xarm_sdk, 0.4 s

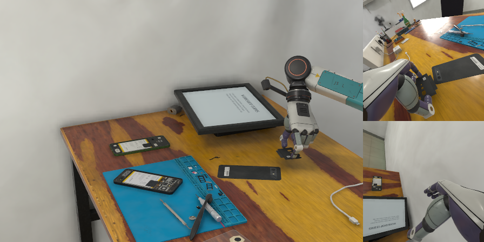R 541 13 493, 0 0 -100, 100 0 0, 93, tips 15 -10 122, 21 103 119, 4 105 123, -13 105 119, -28 101 98. L 338 277 37, 18 11 -98, 55 -83 1, 29, tips 15 -13 109, 16 -82 109, 7 -32 73, -8 -28 67, -17 -30 59. Camera 44 1599 692, 38 -84 -39, -91 -40 -2
right.set_servo_cartesian([540.9, 13.3, 493.3, -179.9, 0.0, 90.0])
right.set_gripper_position(850)
right.move_thumb(14.8, -9.7, 122.0)
right.move_index(21.3, 103.4, 119.1)
right.move_middle(3.9, 105.1, 122.9)
right.move_ring(-12.6, 105.4, 119.5)
right.move_little(-28.4, 101.5, 98.4)
left.set_servo_cartesian([337.8, 277.5, 36.7, 179.3, -12.3, 33.7])
left.set_gripper_position(264)
left.move_thumb(15.3, -13.2, 109.1)
left.move_index(15.5, -81.8, 108.9)
left.move_middle(6.6, -32.3, 72.8)
left.move_ring(-7.8, -28.3, 67.1)
left.move_little(-16.5, -30.5, 59.1)

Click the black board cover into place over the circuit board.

right.set_servo_cartesian([540.8, 13.3, 493.4, -180.0, 0.0, 90.0])
left.set_servo_cartesian([369.2, 307.9, 42.4, 179.4, -12.3, 29.1])
left.set_gripper_position(127)
left.move_thumb(14.9, -18.5, 108.1)
left.move_index(16.2, -76.2, 107.8)
left.move_middle(6.6, -32.3, 72.6)
left.move_ring(-8.0, -28.3, 65.3)
left.move_little(-15.8, -30.6, 60.0)
